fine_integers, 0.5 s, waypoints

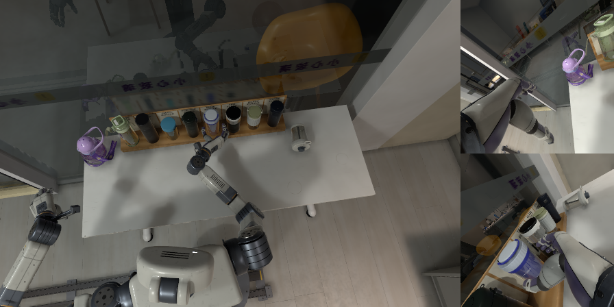R 658 -275 888, 94 -16 -29, -18 -98 -4, 79, tips 15 0 124, 21 94 125, 4 94 125, -13 94 122, -27 92 108. L 480 400 1050, 20 10 -97, -95 -24 -22, 96, tips 15 12 123, 21 -106 124, 4 -106 125, -13 -107 122, -28 -104 102. Base. Camera 42 -138 2177, 34 -12 -93, -34 -94 0
65788,-27459,88807,24502,-2682,18232,7915,1538,-28,12394,2092,9385,12525,424,9389,12547,-1266,9426,12160,-2700,9225,10803,47970,39979,105031,-23201,17932,-1414,9600,1510,1197,12309,2107,-10567,12423,400,-10621,12529,-1252,-10688,12155,-2813,-10439,10221,0,0,0

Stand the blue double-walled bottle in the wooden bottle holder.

55706,-25578,95320,24626,-1864,18508,7947,1536,-31,12389,2067,9409,12528,422,9370,12547,-1263,9431,12156,-2789,9528,10667,47943,39982,105043,-23199,17926,-1409,9600,1510,1197,12310,2107,-10567,12423,400,-10621,12529,-1252,-10688,12155,-2813,-10439,10221,2,-4,0
